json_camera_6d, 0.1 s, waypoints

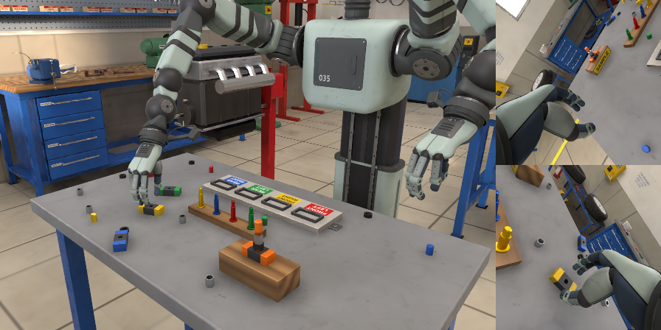R -218 70 905, 1 94 34, -32 32 -89, 41, tips 13 13 104, 20 66 105, 5 66 105, -9 34 56. L 288 37 653, 1 94 34, 84 -19 51, 34, tips 13 -16 104, 20 -62 105, 5 -63 105, -9 -34 55. Base. Camera 411, 0 -94 -34
{"right": {"position": [-0.218, 0.070, 0.905], "rotation": [0.946, 0.099, -0.308, -0.323, 0.322, -0.890], "gripper": 0.041, "thumb": [0.013, 0.013, 0.104], "index": [0.020, 0.066, 0.105], "middle": [0.005, 0.066, 0.105], "ring": [-0.009, 0.034, 0.056]}, "left": {"position": [0.288, 0.037, 0.653], "rotation": [-0.546, -0.283, 0.788, 0.838, -0.193, 0.511], "gripper": 0.034, "thumb": [0.013, -0.016, 0.104], "index": [0.020, -0.062, 0.105], "middle": [0.005, -0.063, 0.105], "ring": [-0.009, -0.034, 0.055]}, "base": [0.000, 0.000, 0.000]}

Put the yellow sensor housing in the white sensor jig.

{"right": {"position": [-0.218, 0.089, 0.910], "rotation": [0.946, 0.099, -0.308, -0.323, 0.322, -0.890], "gripper": 0.020, "thumb": [0.013, 0.024, 0.104], "index": [0.020, 0.054, 0.106], "middle": [0.005, 0.054, 0.105], "ring": [-0.009, 0.035, 0.055]}, "left": {"position": [0.288, 0.037, 0.653], "rotation": [-0.556, -0.277, 0.784, 0.831, -0.192, 0.522], "gripper": 0.034, "thumb": [0.013, -0.016, 0.104], "index": [0.020, -0.062, 0.105], "middle": [0.005, -0.063, 0.105], "ring": [-0.008, -0.033, 0.055]}, "base": [0.001, 0.000, 0.001]}
